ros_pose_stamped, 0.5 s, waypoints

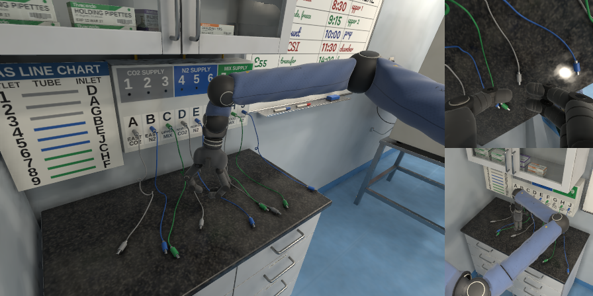R 823 -97 131, -3 14 -99, -82 -58 -6, 22, tips 0 -23 159, 15 21 160, -15 22 160. Base. Camera 367 320 644, 60 -64 -47, -70 -71 7
pose: {position: {x: 0.8230, y: -0.0975, z: 0.1314}, orientation: {x: -0.886, y: 0.457, z: 0.043, w: 0.056}}
gripper: {position: 0.0222}
thumb: {thumb_x: 0.0000, thumb_y: -0.0230, thumb_z: 0.1587}
index: {index_x: 0.0152, index_y: 0.0215, index_z: 0.1600}
middle: {middle_x: -0.0152, middle_y: 0.0219, middle_z: 0.1602}
base: {forward: 0.0000, left: 0.0000, turn_left: 0.000}

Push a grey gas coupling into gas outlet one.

pose: {position: {x: 0.8233, y: -0.0857, z: 0.1118}, orientation: {x: -0.912, y: 0.409, z: 0.030, w: 0.014}}
gripper: {position: 0.0226}
thumb: {thumb_x: 0.0000, thumb_y: -0.0235, thumb_z: 0.1583}
index: {index_x: 0.0152, index_y: 0.0213, index_z: 0.1599}
middle: {middle_x: -0.0152, middle_y: 0.0221, middle_z: 0.1603}
base: {forward: 0.0000, left: 0.0001, turn_left: 0.000}
